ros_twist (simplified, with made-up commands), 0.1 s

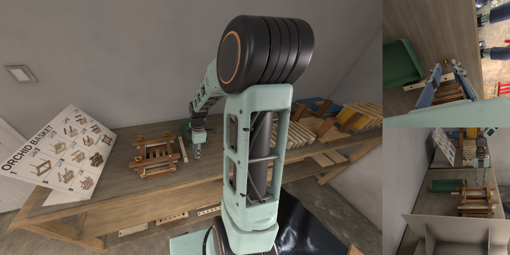R 438 -10 73, 0 1 -100, -100 0 0, 31. Base. Camera 3 116 630, 75 -17 -64, -22 -98 0

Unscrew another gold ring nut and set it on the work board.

twist: {linear: {x: -0.004, y: 0.048, z: 0.158}, angular: {x: 0.01, y: 0.02, z: -0.88}}
gripper: {position: 0.032}
cmd_vel: {linear: {x: 0.000, y: 0.000}, angular: {z: 0.00}}
